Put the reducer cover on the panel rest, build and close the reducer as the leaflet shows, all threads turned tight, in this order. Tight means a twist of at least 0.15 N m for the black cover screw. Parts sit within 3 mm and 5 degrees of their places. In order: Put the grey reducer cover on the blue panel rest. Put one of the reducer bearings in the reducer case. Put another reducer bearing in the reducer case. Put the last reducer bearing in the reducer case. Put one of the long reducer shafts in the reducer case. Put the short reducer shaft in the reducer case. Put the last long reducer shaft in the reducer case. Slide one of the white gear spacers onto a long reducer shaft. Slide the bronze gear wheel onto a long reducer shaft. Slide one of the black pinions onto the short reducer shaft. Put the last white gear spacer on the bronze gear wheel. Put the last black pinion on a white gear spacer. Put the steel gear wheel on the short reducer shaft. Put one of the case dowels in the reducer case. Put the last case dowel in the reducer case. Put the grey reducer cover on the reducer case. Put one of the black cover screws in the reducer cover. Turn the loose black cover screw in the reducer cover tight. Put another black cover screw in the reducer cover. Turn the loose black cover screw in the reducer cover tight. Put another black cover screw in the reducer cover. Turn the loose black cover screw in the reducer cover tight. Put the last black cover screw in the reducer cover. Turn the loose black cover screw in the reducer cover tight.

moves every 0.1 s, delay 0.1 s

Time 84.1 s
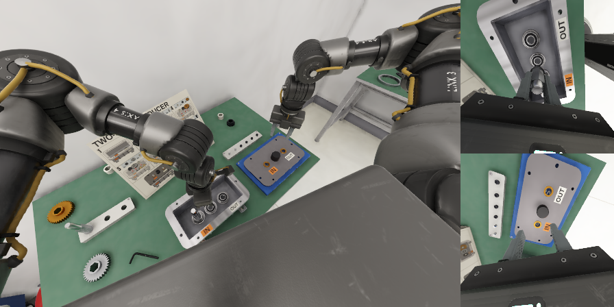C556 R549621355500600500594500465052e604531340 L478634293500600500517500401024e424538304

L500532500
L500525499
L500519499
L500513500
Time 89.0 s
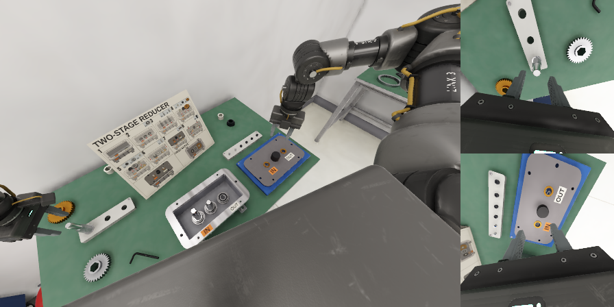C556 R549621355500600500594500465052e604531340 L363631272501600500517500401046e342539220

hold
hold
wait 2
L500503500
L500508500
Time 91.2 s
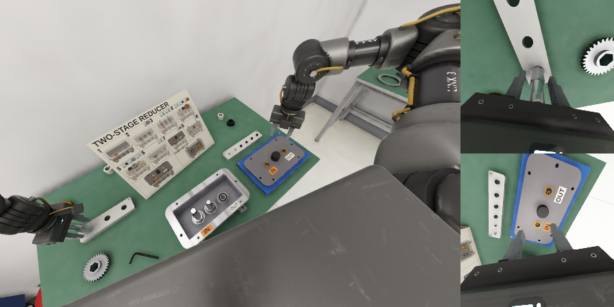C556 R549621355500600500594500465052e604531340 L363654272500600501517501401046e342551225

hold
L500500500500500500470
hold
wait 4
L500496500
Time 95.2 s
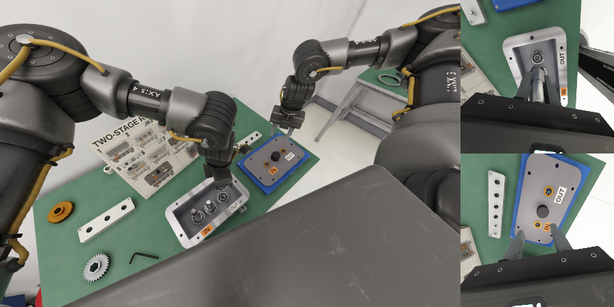C556 R549621355500600500594500465052e604531340 L490622303499600500526501403024e435529303

hold
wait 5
L500504499
L499510499500500499500
L499519499
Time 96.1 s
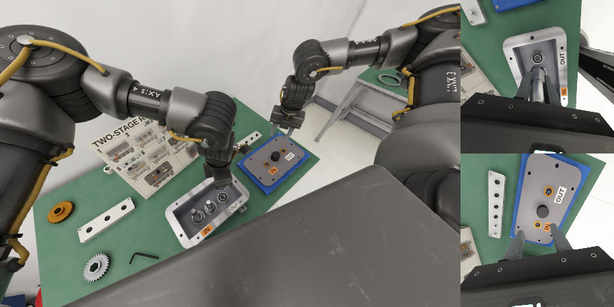C556 R549621355500600500594500465052e604531340 L490623303499600501526501403024e435530303

L499527499e501518503
L500534499e505524503
L500536500e504526503
L501535500e505527502
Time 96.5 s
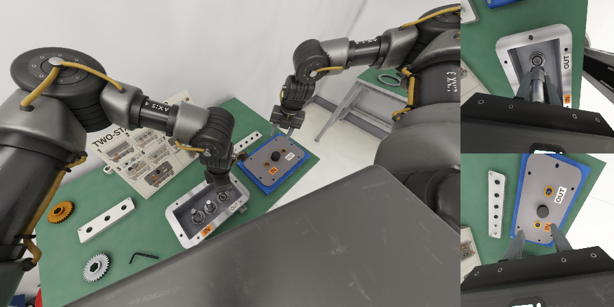C556 R549621355500600500594500465052e604531340 L490633303500600500526500403024e435538304

L500531499500500500500e503523502
L500525499e502522501
L499518500e499520500
L499513500e498520500
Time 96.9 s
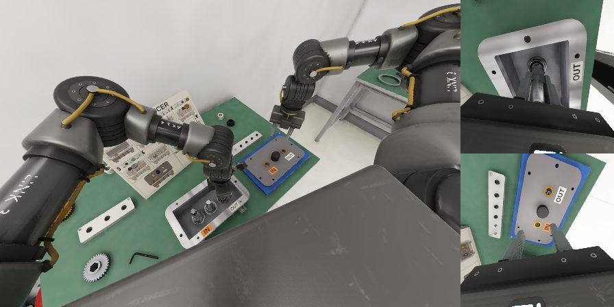C556 R549621355500600500594500465052e604531340 L490647303500600500526500403024e437548305

L500510500e497518499
R500500499 L500507499e498512499
L500503499e499505499
L500502499e500501500
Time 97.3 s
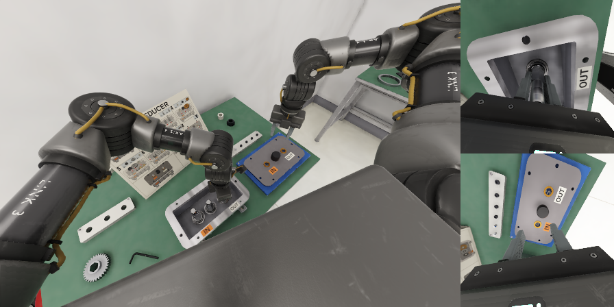C556 R549621355500600500594500465052e604531340 L490652303500600500526500403024e436556304

Le499500500
hold
hold
hold
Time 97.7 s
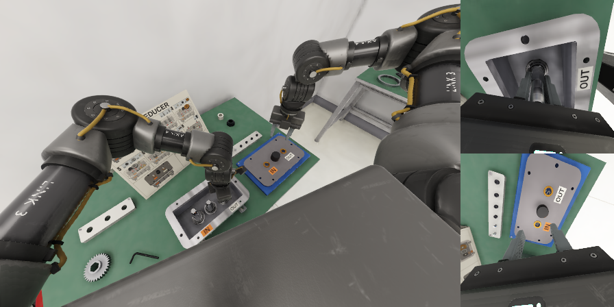C556 R549621355500600500594500465052e604531340 L490653303500600500526500403024e436556304

hold
L500501500500500500516
hold
hold
hold
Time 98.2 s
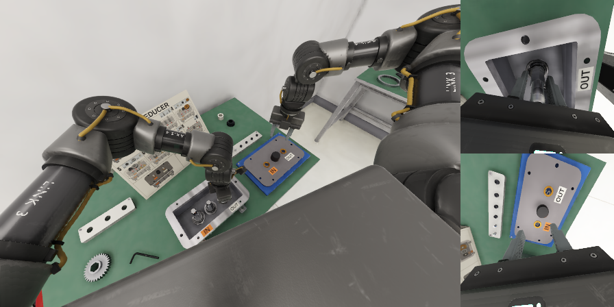C556 R549621355500600500594500465052e604531340 L490653303500600500526500403040e436557304

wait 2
L500496500
L500491500
L500483500
L499477500
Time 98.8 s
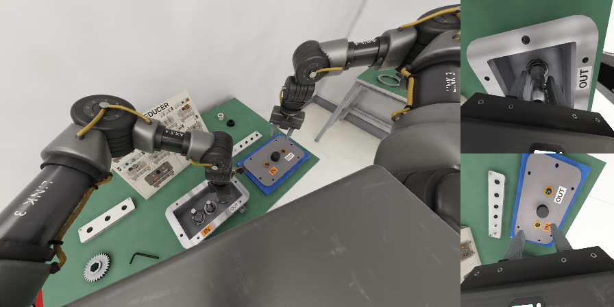C556 R549621355500600500594500465052e604531340 L490652303500600500526500403040e436556305

L497470499500499500500e495475501
L494466498499498500500
L486466497500495500500
L476471496500491500500e475473497
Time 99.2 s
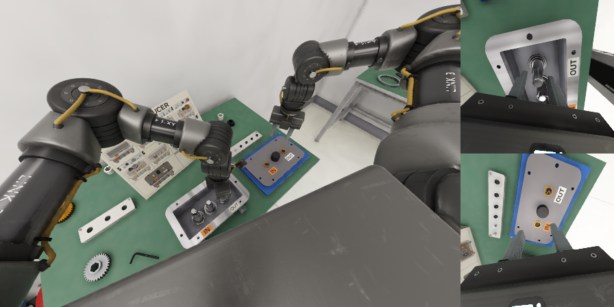C556 R549622355500600500594500465052e604531340 L489640303500600500527500404040e433547305

L463479493500487500500e463477495
L453487491499484500503e455482492
L443494489499480500500e448481488
L437498488500477500504e443484483
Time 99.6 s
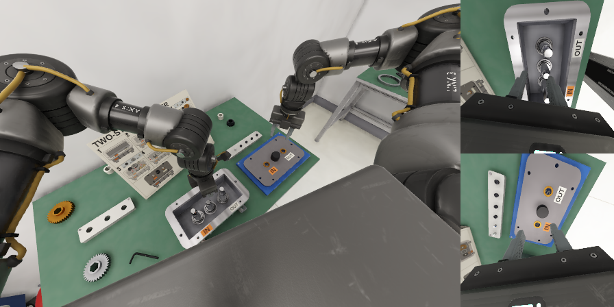C556 R549621355500600500594500465052e604531340 L475631300500600500543500410040e420537303

L435499488500477500500e439492478
L434500487499477500500e437498473
L434500488499477500500
L434501487500477500500
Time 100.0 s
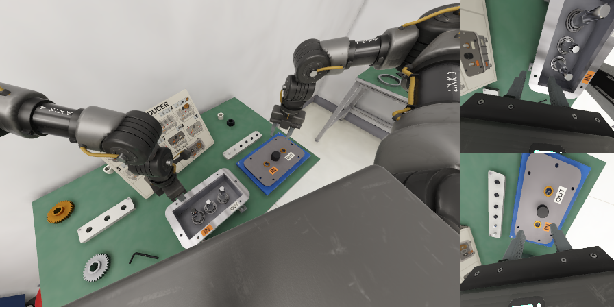C556 R549621355500600500594500465052e604531340 L449630295501600500570500428044e395532294

L435501487500477500503
L433500487500476501500
L435500487499477501500e450499448
L434500487499477501500e453498443
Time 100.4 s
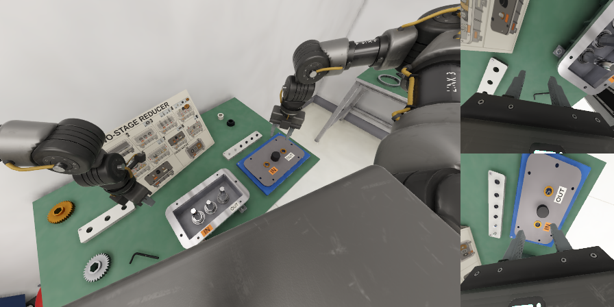C556 R549621355500600500594500465052e604531340 L422630290501600501590500455047e370534276

L435500489500477500500e459500441
L436501492500477500500e467503444
L438503500500477501503e475504453
L440504508500476501500e484505466
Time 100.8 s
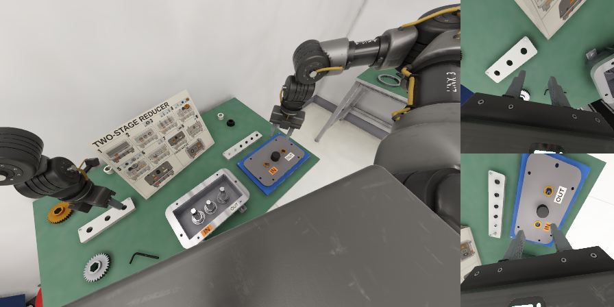C556 R549621355500600500594500465052e604531340 L396630286501600500599499487047e352534252

L445505519500477501500e492504483
L448506529500477501500
L452508538500478501500
L456508544500479500500
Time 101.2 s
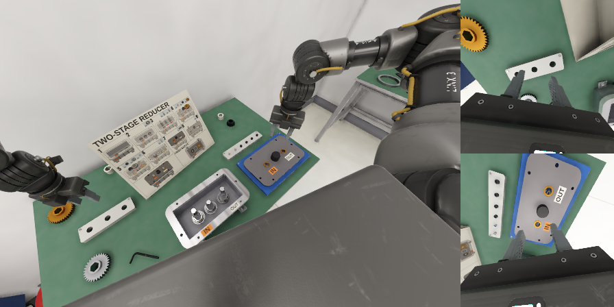C556 R549621355500600500594500465052e604531340 L372633292500600500598500520050e348536243

L461508549500482500503
L469507550501486501500e519507539
L478506550501490501500e526507546
L485505550501494501500
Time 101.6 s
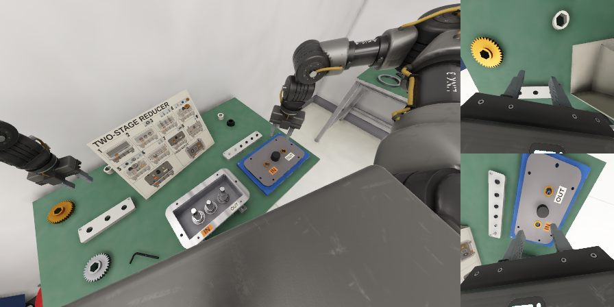C556 R549621355500600500594500465052e604531340 L356636310501600500589499545053e353540255

L493504547
L498503543
L502502536500500501500
L504502528
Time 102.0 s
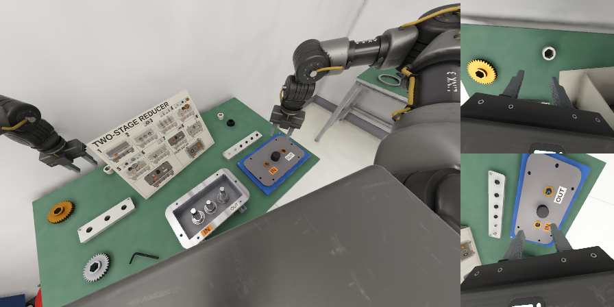C556 R549621355500600500594500465052e604531340 L351637329501600500587499550053e365544273

L504501518
L503501510
L502500505
hold
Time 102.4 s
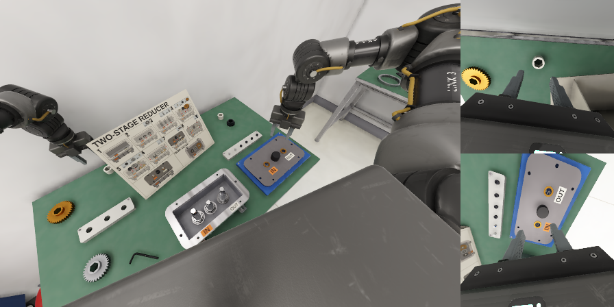C556 R549621354500600500594500465052e604531340 L352638337500600500586500550053e374548282

hold
hold
hold
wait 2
L499505499
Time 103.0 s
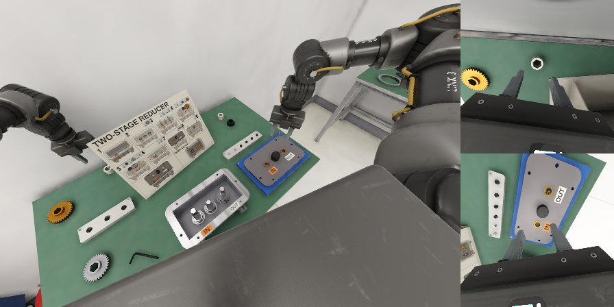C556 R549621355500600500594500465052e604531340 L352638338500600500587500550053e375548283

L499512499
L500523500
L500532500
L500536500
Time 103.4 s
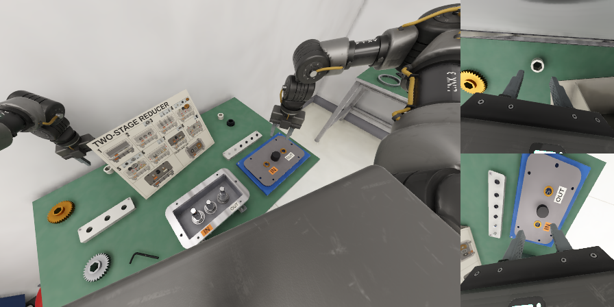C556 R549621355500600500594500465052e604531340 L352644338500600500587500550053e376551283

L500535500
L501530500501500500500
L501524500
L500516500
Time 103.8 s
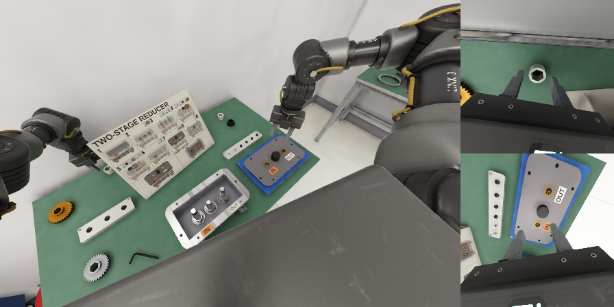C556 R549621355500600500594500465052e604531340 L352658337500600500587500550053e381563285

L500510500
hold
hold
L499500500
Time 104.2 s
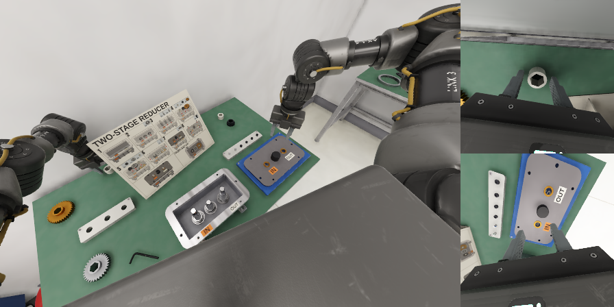C556 R549621355500600500594500465052e604531340 L352661337500600501587500550053e383568286

hold
hold
L500500500500500500460
L500499500500500500460
L500499500500500500460
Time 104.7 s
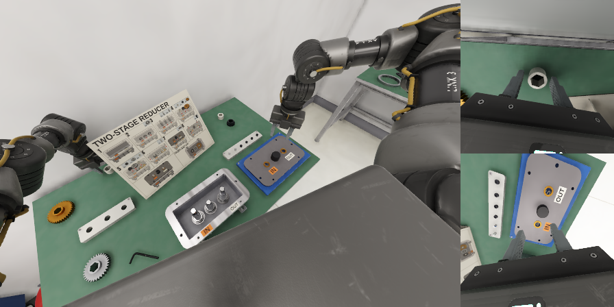C556 R549621355500600500594500465052e604531340 L352661337500600501587500550053e383568286

L500500499500500500460
L500500499500500500464
hold
hold
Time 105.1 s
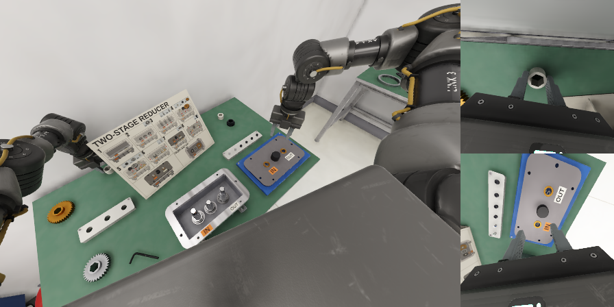C556 R549621355500600500594500465052e604531340 L352661337500600501587500550035e383568286

hold
L500497500
L500494500
L500488499
L500483498
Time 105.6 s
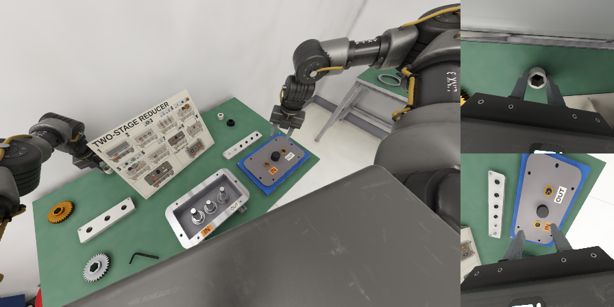C556 R549621355500600500594500465052e604531340 L352660337500600501587500550035e382567286

L498476494
L497473489
L497471481
L498472474
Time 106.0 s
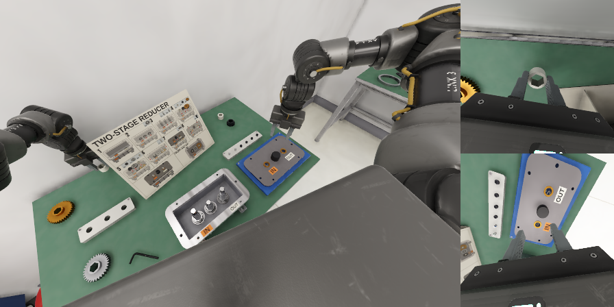C556 R549621355500600500594500465052e604531340 L352653336500600501587500550035e374558281

L500472465
L504475458499502499500
L511477453499506499500e466477452
L520479450499510499500e472479453
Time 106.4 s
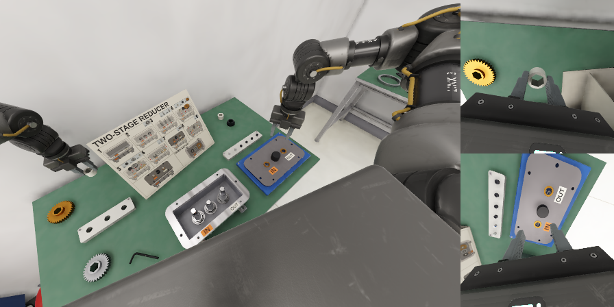C556 R549621355500600500594500465052e604531340 L352640322500600501587500549035e359547265

L529481449500516500500e477482455
L536483450499522500500
L543484453499527499500
L549487459499531499500
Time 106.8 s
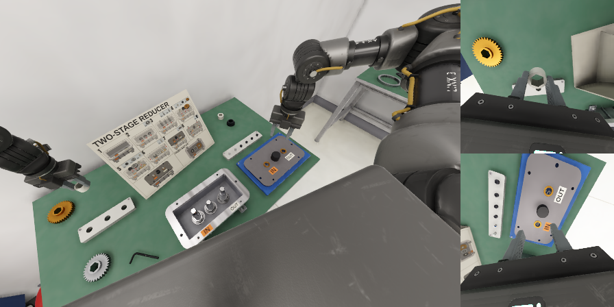C556 R549621355500600500594500465052e604531340 L362632302499600501596501529035e349540247

L556490466499534499500
L560493474499534499500e506491512
L563495483498534499500
L566497489498534500500
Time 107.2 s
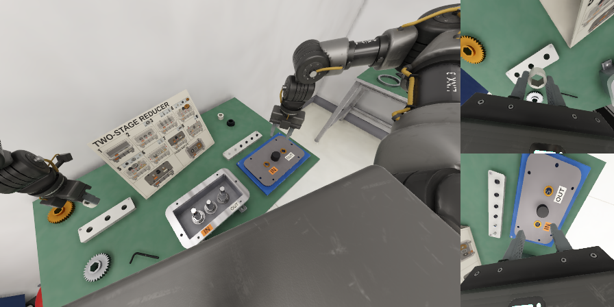C556 R549621355500600500594500465052e604531340 L384628288500600502599500484035e348536244

L569499494499534500500
L570500497499535499500e541489561
L571500497499535499500e552484564
L570499497500534499500e559487561
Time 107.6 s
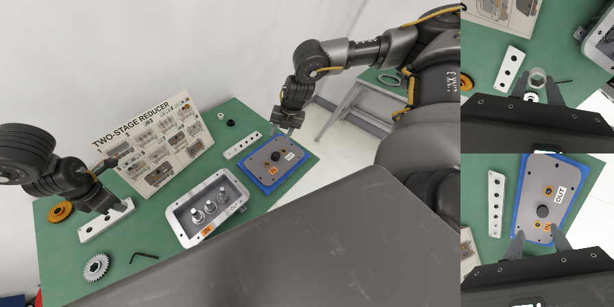C556 R549621355500600500594500465052e604531340 L411627285500600501580500440035e360533264

L570499497500534500500
L570498498500534500500
L567499497499533499500
L561499497499530499500
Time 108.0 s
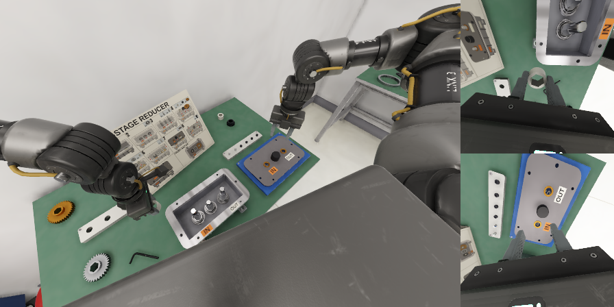C556 R549621355500600500594500465052e604531340 L439626284500600501542501409035e386530288

L552500497500526499500
L541499499501520500500
L528499499500514500500
L517499499500508500500
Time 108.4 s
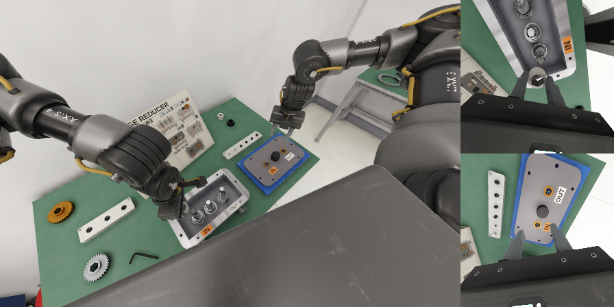C556 R549621355500600500594500465052e604531340 L461626283500600500506500400035e409531299

L508500499500504499500
hold
hold
L499500500
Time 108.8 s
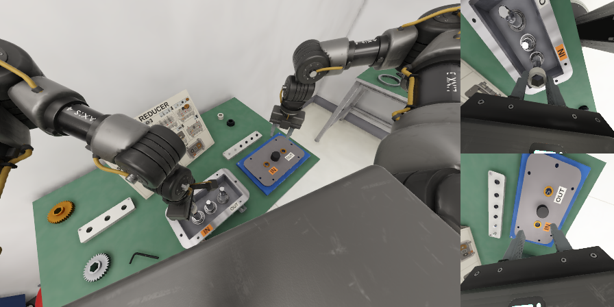C556 R549621355500600500594500465052e604531340 L466626283501600500498500400035e414531301

hold
hold
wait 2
L500504500
L500510500500500501500
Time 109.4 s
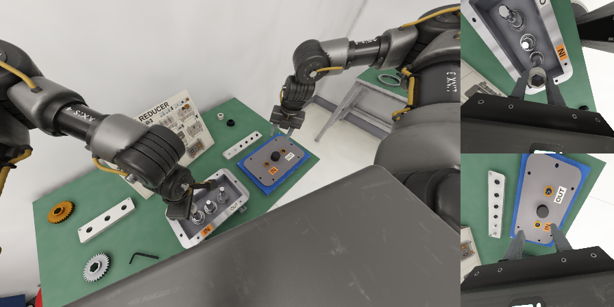C556 R549621355500600500594500465052e604531340 L466626283501600500498500400035e414531301

L500520501
L500528501e506523504
L500531500
L500529500
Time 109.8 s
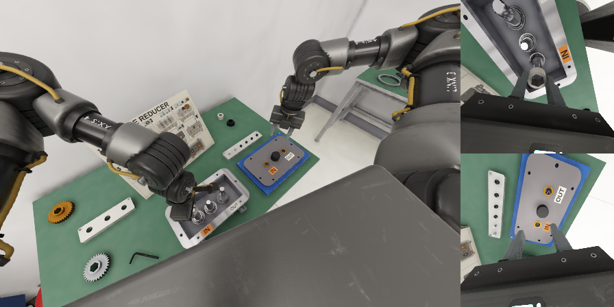C556 R549621355500600500594500465052e604531340 L466632283500600500498500400035e415538302

L500523499
L500517500
L500510500
L500505500
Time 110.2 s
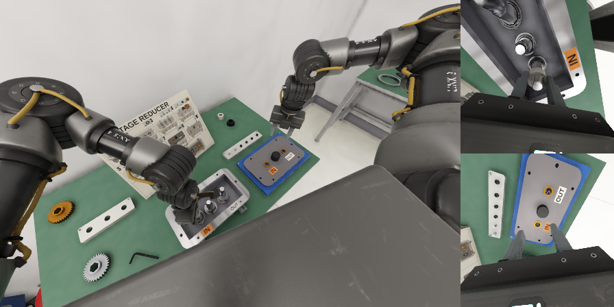C556 R549621355500600500594500465052e604531340 L466644283500600500498500400035e416547303

hold
L500501500
hold
hold
L500501500
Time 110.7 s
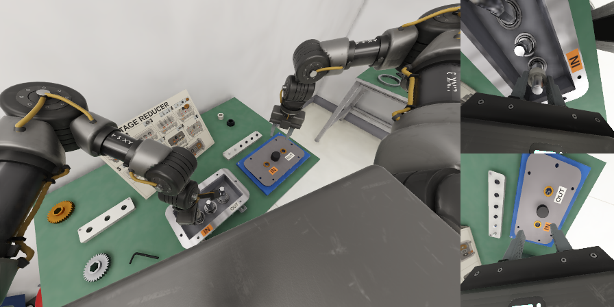C556 R549621355500600500594500465052e604531340 L466645283500600500498500400035e416548303

L500504500
L499508500
L499511500
L500512500
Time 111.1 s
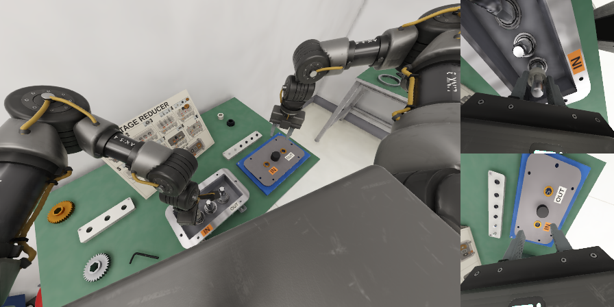C556 R549621355500600500594500465052e604531340 L466647283500600500498500400035e416550303

L500514500
L500514500
L500513500
L500509500
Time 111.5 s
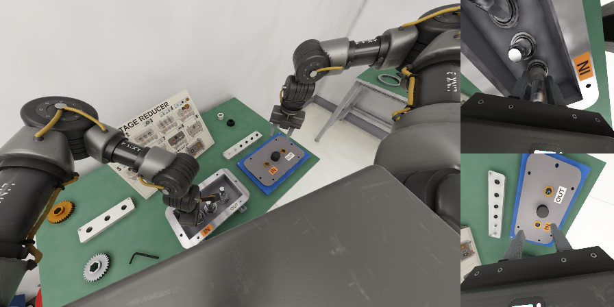C556 R549621355500600500594500465052e604531340 L466653283500600500498500400035e416555302

L500505499
hold
L500501500
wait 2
L499500500500500500513
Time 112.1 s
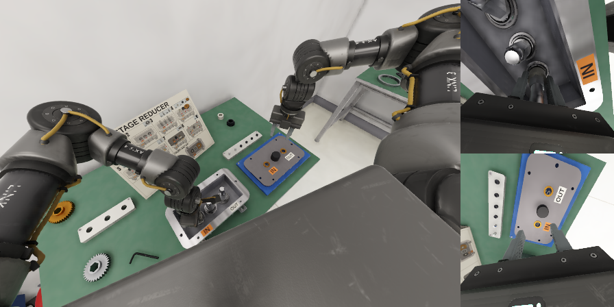C556 R549621355500600500594500465052e604531340 L466655283500600500498500400035e416558302

hold
hold
L500500500
hold
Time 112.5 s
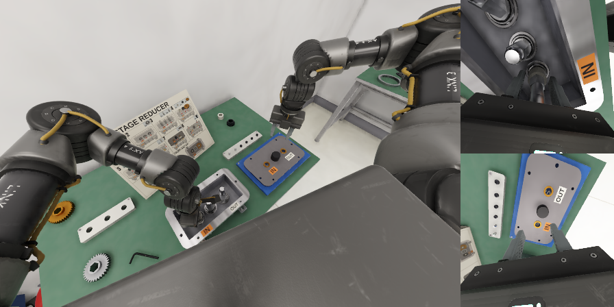C556 R549621355500600500594500465052e604531340 L466655283500600500498500400048e416558302

hold
L500497500
L500492500
L500485500
L499479499
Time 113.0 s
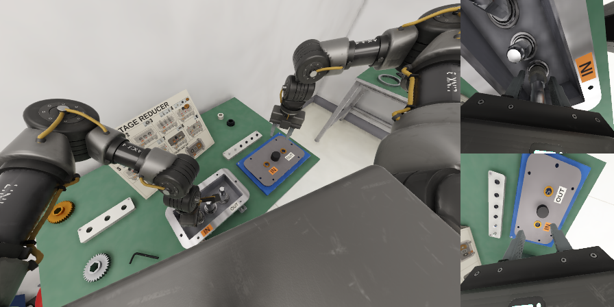C556 R549621355500600500594500465052e604531340 L466653283500600500498500400048e416557302

L495473500
L489471500
L479473501
L468478501e466473489
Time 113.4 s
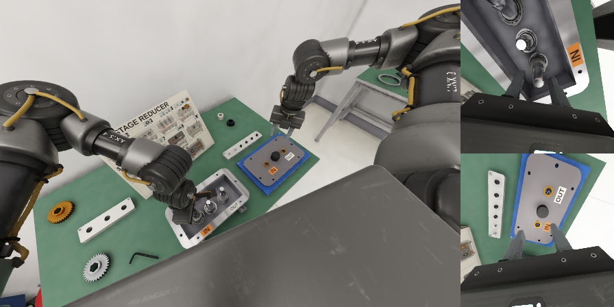C556 R549621355500600500594500465052e604531340 L463642283500600500498500400048e413547302

L455485502500499500500
L445492502
L437497502
L433499503
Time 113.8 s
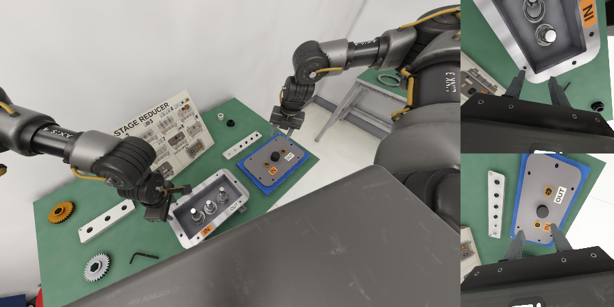C556 R549622355500600500594500465052e604531340 L444637284500600500499500400048e394540295

L432501503
L431501502
L432501502e449497443
L433500502500500501503e457494444
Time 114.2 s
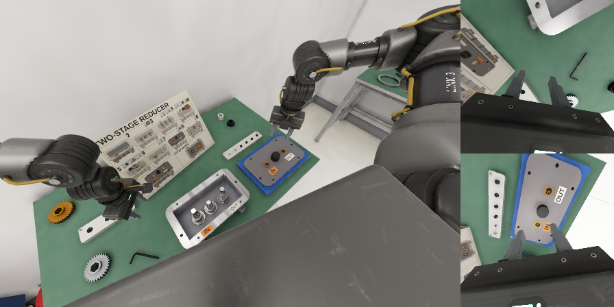C556 R549621355500600500594500465052e604531340 L416637285500600500499500400048e367540274

L432500503
L433499503
L433500503
L432500503
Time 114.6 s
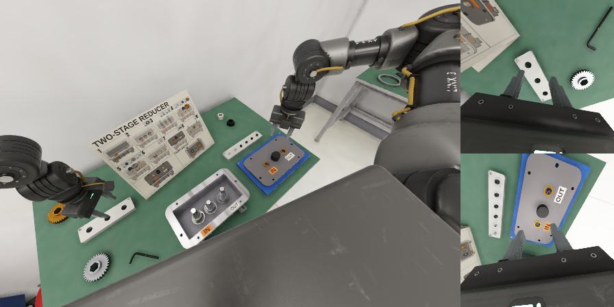C556 R549621355500600500594500465052e604531340 L388637286500600500499500400051e351538252

L432501503e488499467
L432500503e491498473
L433500504e494499481
L433500504e496504488
